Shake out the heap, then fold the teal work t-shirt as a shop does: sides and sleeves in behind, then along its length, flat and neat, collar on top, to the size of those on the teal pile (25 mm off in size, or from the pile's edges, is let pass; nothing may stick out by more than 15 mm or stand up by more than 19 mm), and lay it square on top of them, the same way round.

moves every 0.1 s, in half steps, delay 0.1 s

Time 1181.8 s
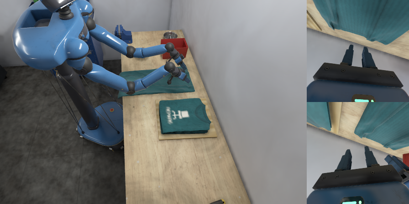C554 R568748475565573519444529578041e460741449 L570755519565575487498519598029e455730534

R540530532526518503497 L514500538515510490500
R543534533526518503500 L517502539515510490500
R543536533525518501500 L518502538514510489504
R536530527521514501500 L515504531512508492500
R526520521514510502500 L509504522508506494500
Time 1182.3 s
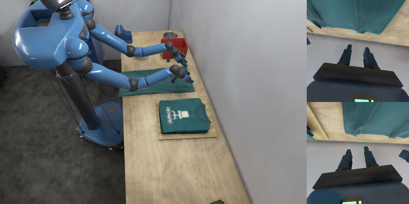C554 R580758485567570525461505592038e466735452 L575756531571569491510503599038e455730539

R514508511507506501500 L503500512
R502502504502502499500 L499500503502500499500
hold
L499498498
hold
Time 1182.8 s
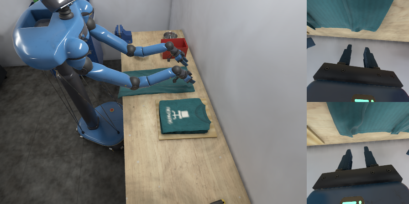C554 R583760487568569526464500593038e467733453 L576757533573568492512500599038e454731540

hold
R500504500 L500504500
R499516498e499518498 L500516500e500518500
R499530498e500534500 L500530500e500534500
R500536500e500538500 L500536500e500540500
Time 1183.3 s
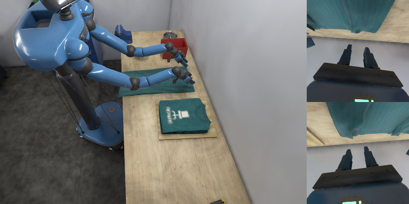C554 R583763487568569526464500593038e467735452 L576760533572568492511500599038e455732540

R503526501e500528500 L500526500e500530500
R500512500
hold
hold
hold
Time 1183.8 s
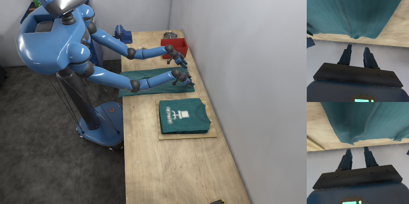C554 R583767487568569526464500593038e467741452 L576764533573568492511500599038e455738540

L500502500
hold
R504506503
R508510503502500499505
R510516502
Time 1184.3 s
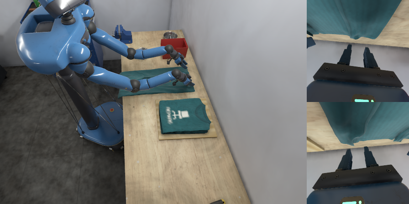C554 R584769487568569526464500593038e467741453 L576764533572568492511500599038e455738540

R512524501500500500506
R512528501
R510526502
R507522501
R503516501
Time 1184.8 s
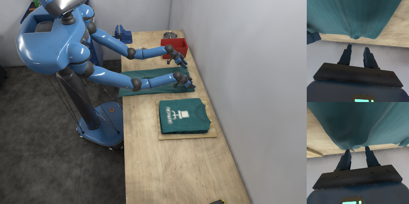C554 R587776488568568526464500593044e469737453 L576764533572568492511500599038e455738540

R500508500
hold
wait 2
R500500500500500500487
R498498501502500499473
R499498503
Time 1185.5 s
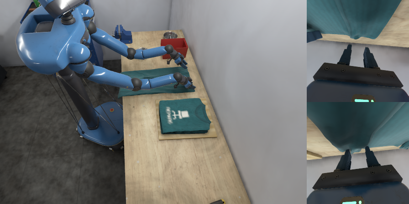C554 R587777488568568526464500593044e470737453 L576764533572568492511500599038e455738540

R499500503500500500460
R499498503500498500460
R499500503500498500490
R500500500500500500493
R500500500500500500495
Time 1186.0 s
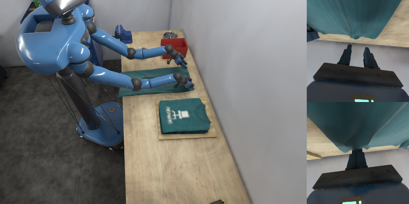C554 R587777488568568527463500593005e469737453 L576764533572568492511500599038e455738540

hold
hold
hold
hold
R498492501
R497484504
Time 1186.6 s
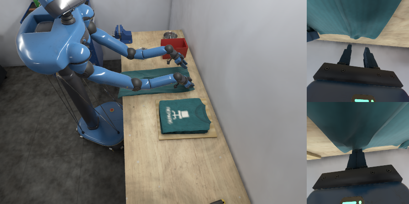C554 R587777488568568527463499593004e469737453 L576764533572568492511500599038e455738540

R497476504498500501500
R496470506
R495466509500498500500
R495468509
R495470512500498500500
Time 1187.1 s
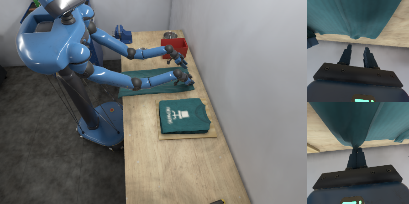C554 R586769490568568528462500593004e469737454 L576764533572568492511500599038e455738540

R494472514
R495478512497498499500
R495484509
R498490505500498500500
hold
